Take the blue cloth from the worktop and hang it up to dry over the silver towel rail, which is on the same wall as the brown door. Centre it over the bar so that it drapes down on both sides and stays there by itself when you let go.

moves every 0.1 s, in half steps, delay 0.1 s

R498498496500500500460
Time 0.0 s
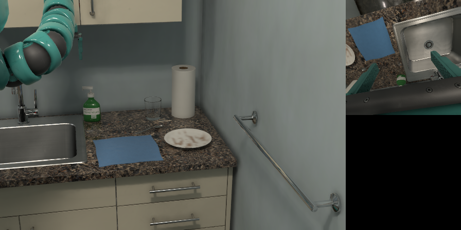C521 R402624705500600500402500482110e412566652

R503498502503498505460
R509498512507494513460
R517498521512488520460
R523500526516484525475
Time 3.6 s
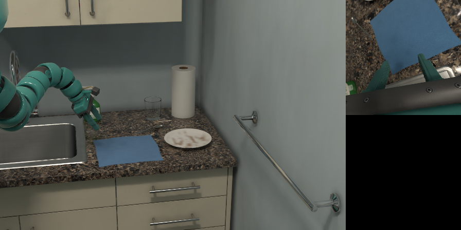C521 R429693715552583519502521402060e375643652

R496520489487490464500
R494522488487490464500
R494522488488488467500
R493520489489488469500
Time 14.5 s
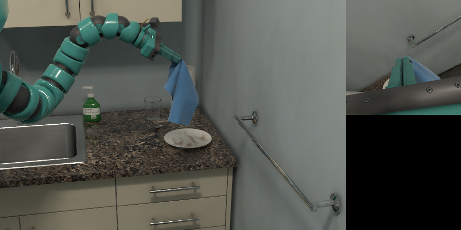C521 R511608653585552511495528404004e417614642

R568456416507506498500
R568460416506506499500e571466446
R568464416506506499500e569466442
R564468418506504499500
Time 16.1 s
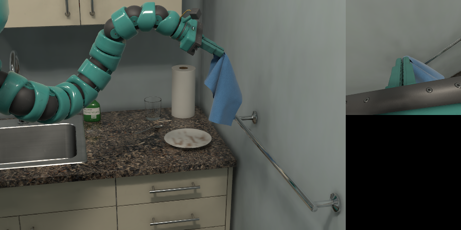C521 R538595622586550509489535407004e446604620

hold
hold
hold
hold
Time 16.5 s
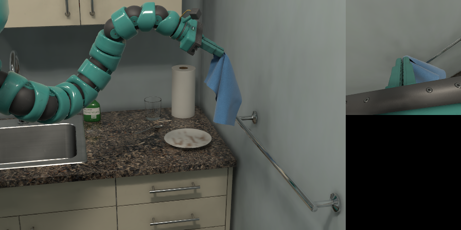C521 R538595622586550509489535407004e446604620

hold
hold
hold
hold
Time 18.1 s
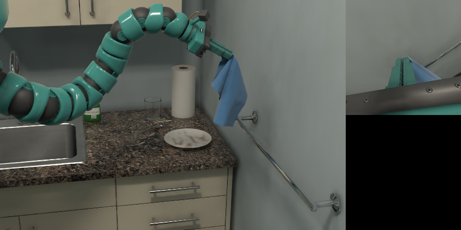C521 R547595611586550509489535407004e455604609

R562498421
R563496423
R568494426
R573496433
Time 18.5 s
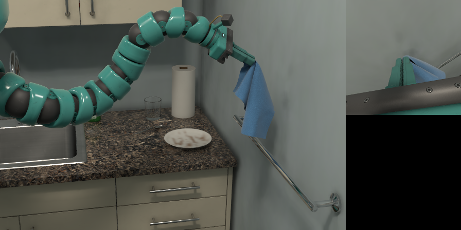C521 R562595596586551508488535407004e467602590

R574496439e551470400
R569496458e544464418
R561502477e537466440
R547518496
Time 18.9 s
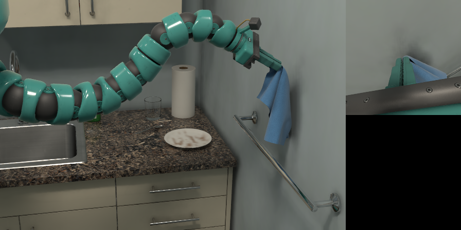C521 R578596587586551508489535407004e477595573

R530544501
R513554506
R503558505
R499570504500500500500
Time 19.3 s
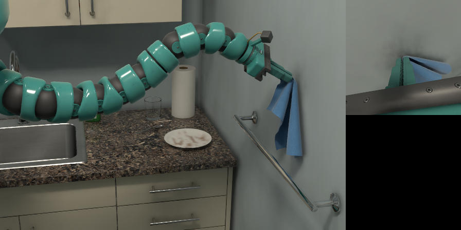C521 R582607587586551509489535407004e478601572

R497588500
R497596500500500503500
R496600502499500504500
R496600502
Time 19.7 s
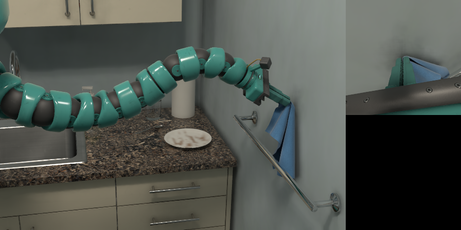C521 R582627587585553509488535407004e476614574

R494594498499500502500
R488588496
R480570497
R462542496500500500500
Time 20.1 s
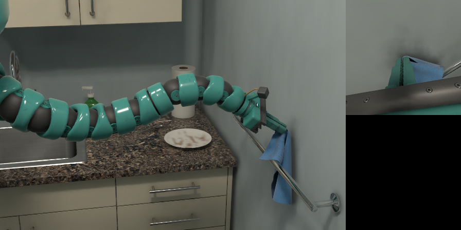C521 R580646586584553508488534407004e472627575

R444524494500500503500
R426510490
R414518486500500503500
R421534484
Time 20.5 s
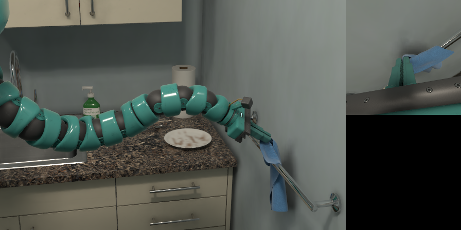C521 R566651584584554509488535407004e460638581

R439552487
R465572493499500504500e469558491
R485584496e488562473
R504584501499500504500e500552467
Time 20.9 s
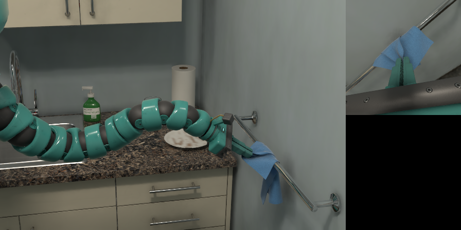C521 R557665582582556509487534407004e453651581

R516574502e511532476
R526552503
R526532505500500500500
R515512504
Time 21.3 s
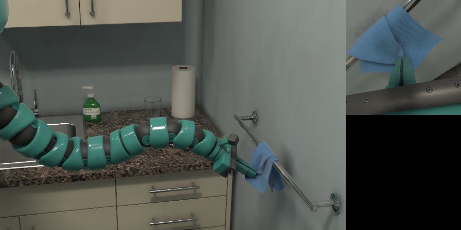C521 R563678583582557509486534407004e455655577

hold
hold
hold
hold
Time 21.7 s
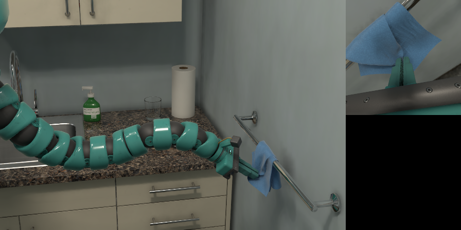C521 R563678583582557509486533407004e456655577

hold
hold
hold
hold
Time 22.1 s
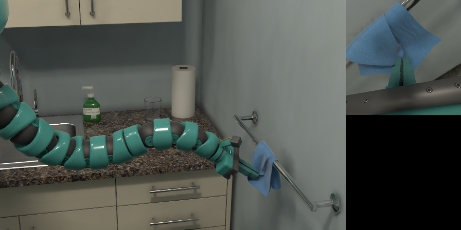C521 R563678583582557509486533407004e456655577

R498498499500500500540
hold
hold
hold
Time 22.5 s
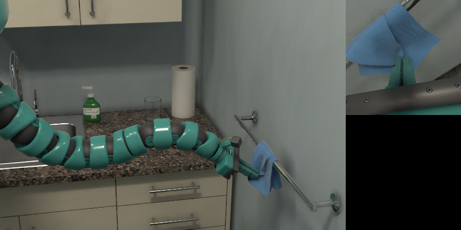C521 R563678583582557509486533407022e456655577

hold
hold
R487498497
R468496495
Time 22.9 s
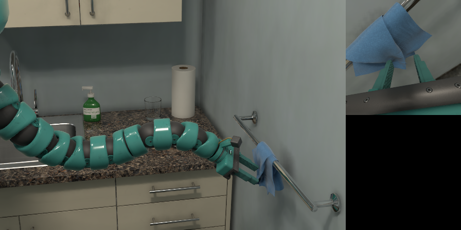C521 R562678583582557509486533407044e455655577

R445492489500502500540
R424484486500502500540e446534488
R412468492501504496540e439536475
R414442509500506487540e438526479
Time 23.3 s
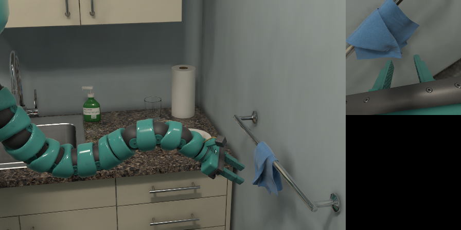C521 R547675581582556507485534407046e443662575

R429424526501510483540e447512496
R446414536500512480540e461500523
R460422537499512482526
R474434530500510484500
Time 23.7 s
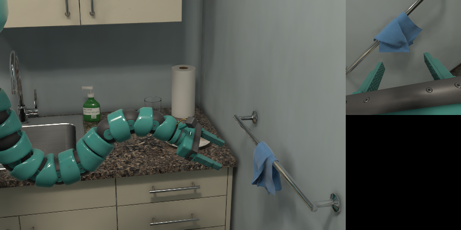C521 R535659587589545501483536408104e433663578

R485456519500506490500
R494478508502504494500
hold
R498496499
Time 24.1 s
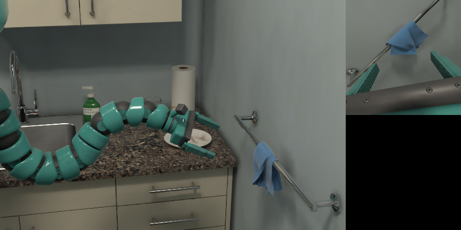C521 R533653590591541498481537409110e432662581

hold
hold
hold
hold
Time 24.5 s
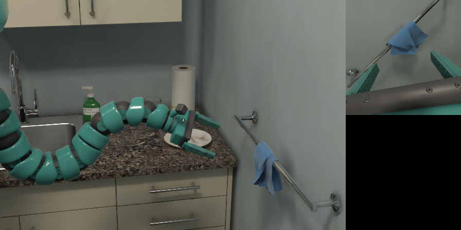C521 R533653590591541498481538409110e432662581

hold
hold
hold
hold
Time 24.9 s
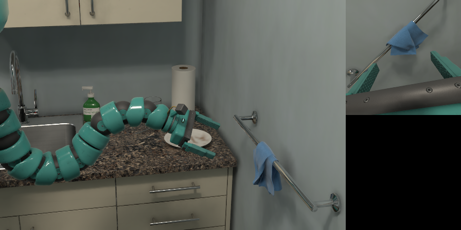C521 R533653590591541498481538409110e432662581

hold
hold
hold
hold
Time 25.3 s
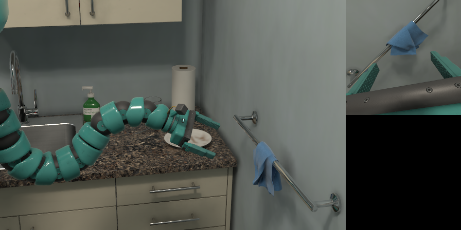C521 R533653590591541498481538409110e432662581

hold
hold
hold
hold
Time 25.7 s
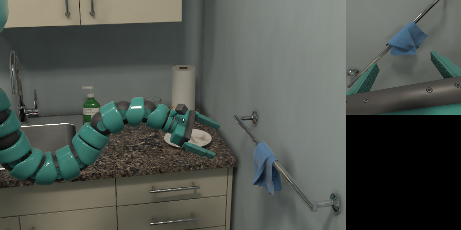C521 R533653590591541498481538409110e432662581

done
